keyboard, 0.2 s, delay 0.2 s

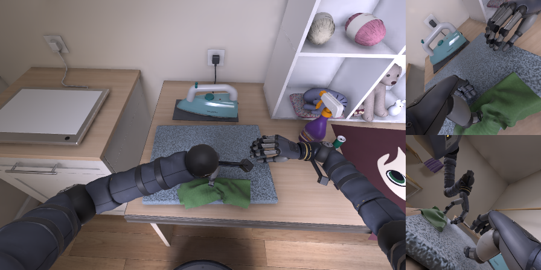R 187 561 367, -82 56 9, -57 -82 -8, 40, tips 15 19 124, 21 74 125, 4 74 125, -13 75 122, -27 77 110. L 31 573 299, 2 99 -17, -13 -16 -98, 39, tips 16 -20 124, 21 -74 125, 4 -74 125, -13 -75 122, -28 -76 109. Base. Head 0 50. Camera 1368, 0 77 64, 100 0 0

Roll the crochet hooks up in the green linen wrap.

L> d2 r4 s5 i2 e7
